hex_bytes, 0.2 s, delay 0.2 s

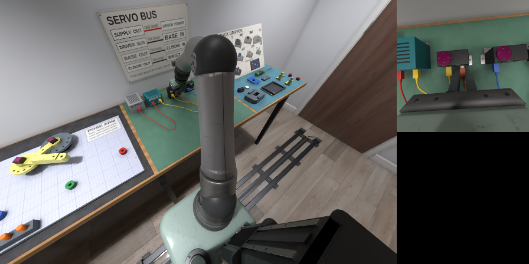R -123 484 691, -25 91 34, 81 1 58, 13. Camera 526, 0 78 62, 100 0 0

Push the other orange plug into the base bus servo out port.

8197FA80B800800800FFF
